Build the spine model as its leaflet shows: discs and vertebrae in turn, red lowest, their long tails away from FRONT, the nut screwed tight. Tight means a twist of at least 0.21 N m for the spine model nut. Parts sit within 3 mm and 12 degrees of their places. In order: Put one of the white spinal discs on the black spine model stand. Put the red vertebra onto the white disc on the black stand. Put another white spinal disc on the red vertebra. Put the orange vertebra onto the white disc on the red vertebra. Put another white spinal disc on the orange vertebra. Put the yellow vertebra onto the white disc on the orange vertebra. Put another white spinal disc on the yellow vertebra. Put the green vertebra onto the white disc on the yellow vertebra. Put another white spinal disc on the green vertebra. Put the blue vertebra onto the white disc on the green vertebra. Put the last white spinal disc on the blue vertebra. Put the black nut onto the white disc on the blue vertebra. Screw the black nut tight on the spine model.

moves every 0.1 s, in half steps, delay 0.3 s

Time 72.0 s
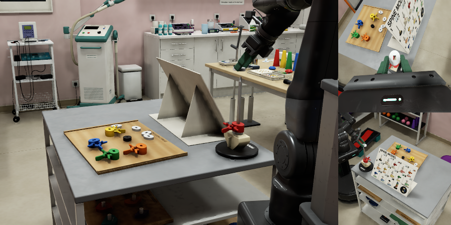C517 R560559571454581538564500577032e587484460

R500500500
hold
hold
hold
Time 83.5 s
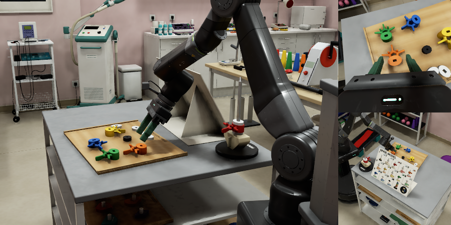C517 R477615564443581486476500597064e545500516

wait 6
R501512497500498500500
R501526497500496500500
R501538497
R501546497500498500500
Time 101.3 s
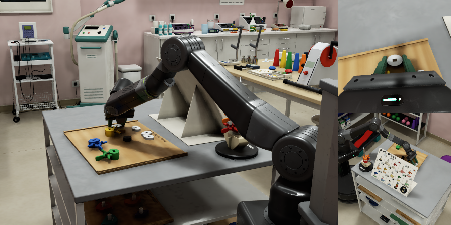C517 R447627630477577560594500535043e512539533

hold
R503484497
R507468495500498500500
R517442489500492500500
R530422482500488500500
R545414472497482499500
R555416464497476499500
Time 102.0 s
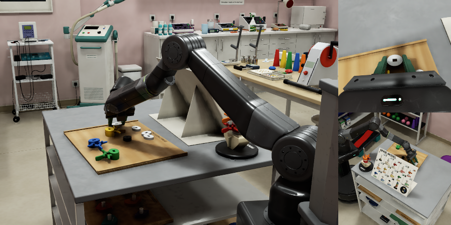C517 R448623629477577560593500536043e515533531

R564420459497472499500
R569426457497470497500
R569430455497470497500
R569434451497470499500
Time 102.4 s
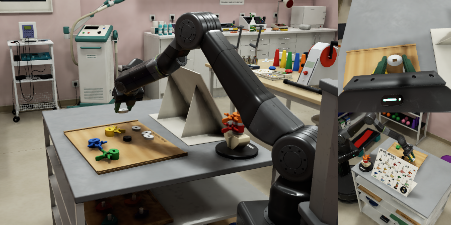C517 R458605623468577555586500551043e528515524

R570438448497468499500
R574440447499466498500
R576442446500464500500
R577442443498464501500
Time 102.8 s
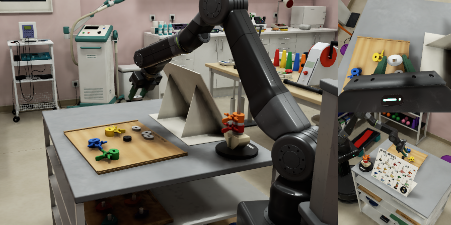C517 R473590613457578545572500569043e545500515

R578444445497464499500
R580444446499464498500
R584444449500464500500
R585444453498464501500
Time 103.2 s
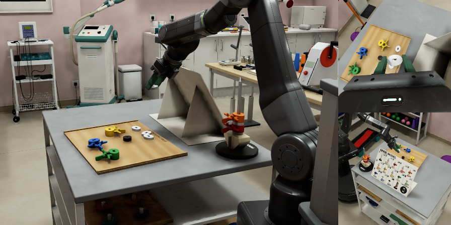C517 R490577601447578532551500586043e561491505

R586446457498462501500
R589446458500462500500
R592448459499462498500
R592450461497462499500
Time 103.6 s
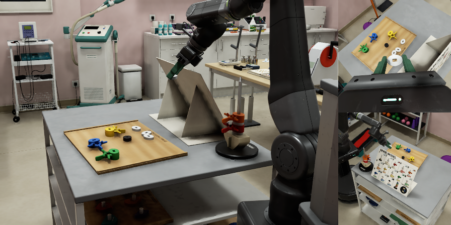C517 R508565591440578517526500596043e572486497

R595454462498462501500
R599462463498462501500
R603474461498462501500
R603490461498462501500
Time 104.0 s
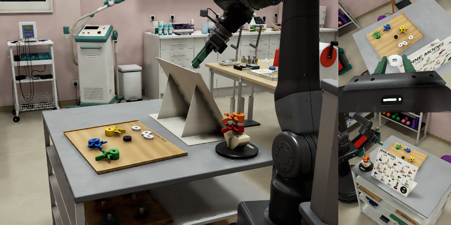C517 R528554582437578499498499600043e579485492

R594516460498466501500
R581536465497474499500
R553542476497482499500
R527540488
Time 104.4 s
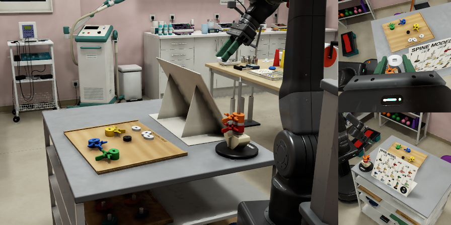C517 R550550574439577482470499595043e583485493

R511530494499496498500
R503516497
hold
R502500499
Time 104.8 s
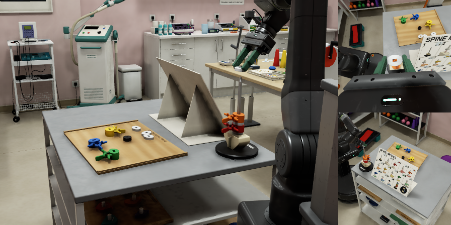C517 R559558569441576474460500592043e584485496

hold
hold
hold
hold
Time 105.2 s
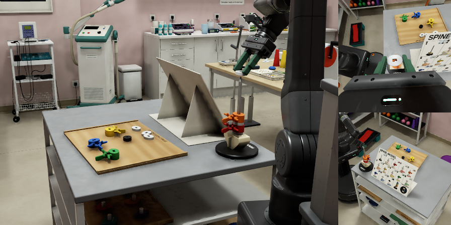C517 R560560569441577474459500591043e584486496

R499500498
R497500497
hold
hold
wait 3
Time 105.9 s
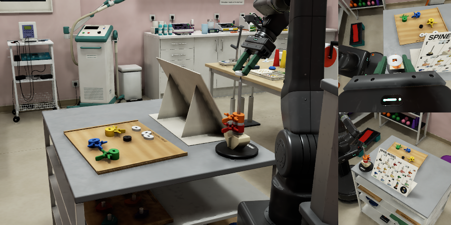C517 R559560569441577474459500591043e584486496

hold
R500502500
R500504500
R502506499
R501506497
R499508498
R499510498
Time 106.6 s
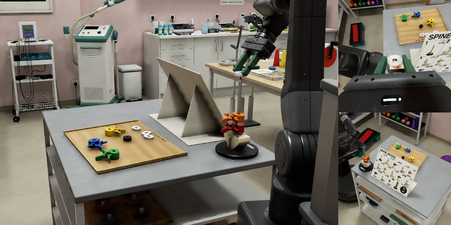C517 R559561569441577474459500591043e584486497

R499510498
R501508497
R501508497
R499508498
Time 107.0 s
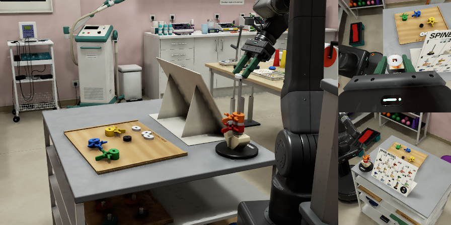C517 R559563569441577474459500591043e584486497

R499508498
R500508500
R500508500
R501508497
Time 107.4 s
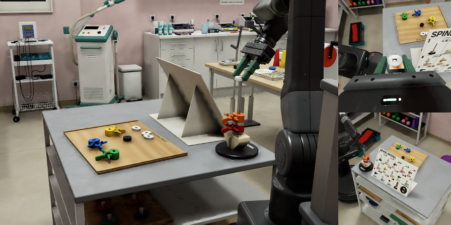C517 R559565569441577474459500591043e584486498

R501506497
R499504498
hold
hold
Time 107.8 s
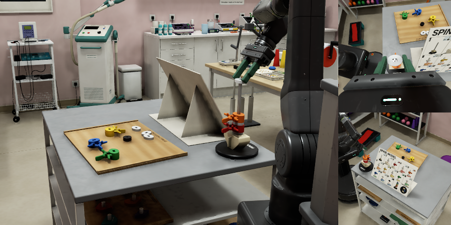C517 R560567569441577474459500591043e584486499

hold
R499510498
R501524497
R499546498
R499564498
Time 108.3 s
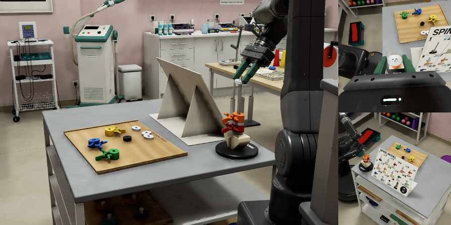C517 R559568569442577474459500591043e584486499

R499576498
R499578498
R499566498
R499552498
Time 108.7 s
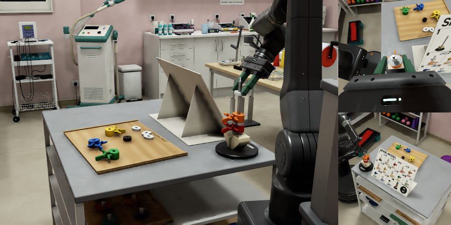C517 R559581569441576474459500591043e584488505

R501534497
R499518498500500500514
R499506498500500500510
hold
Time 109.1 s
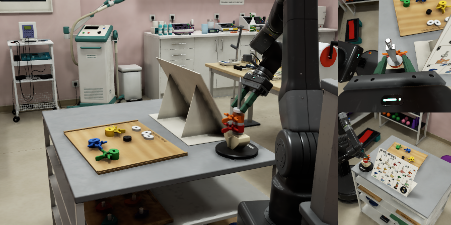C517 R559593570441576474459500591043e583490512

hold
hold
hold
hold
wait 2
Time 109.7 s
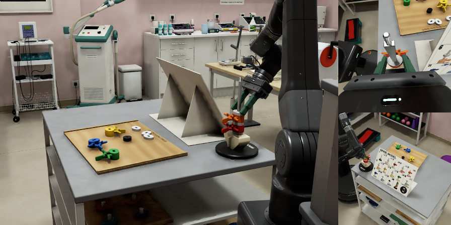C517 R559594570441576474459500591043e583491513

hold
R506486500502500499507
R509472501
R497446499500498500500
R479426495
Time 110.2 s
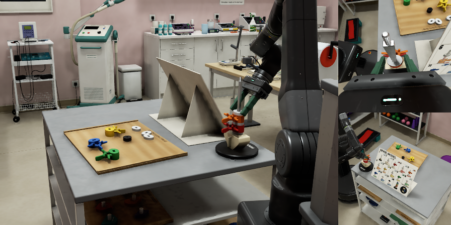C517 R559594570441577474459500591053e583490512

R453422490500496500500
R429428488
R412442494500496500500
R404454502500494500500
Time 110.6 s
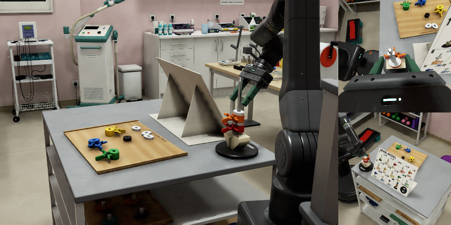C517 R557581569442577473458500591060e582488504

R400466507
R398478513501496502500
R396486518501496502500
R395492522
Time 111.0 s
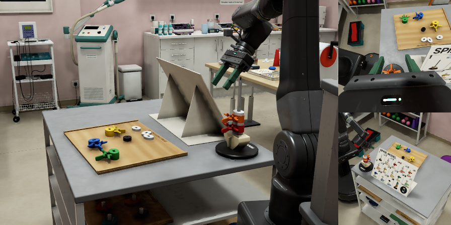C517 R537569569444577471455500589060e577487500

R398498523501498502500
R398504525501496502500
R398508530
R399512532501498502500
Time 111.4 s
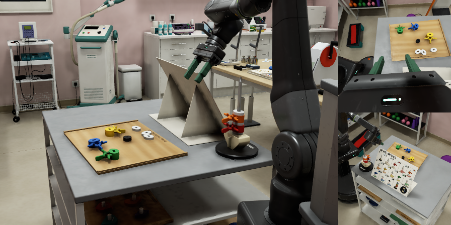C517 R514567573444577470452500588060e569490507

R401518533
R404522534500500500500
R407530537
R410536540
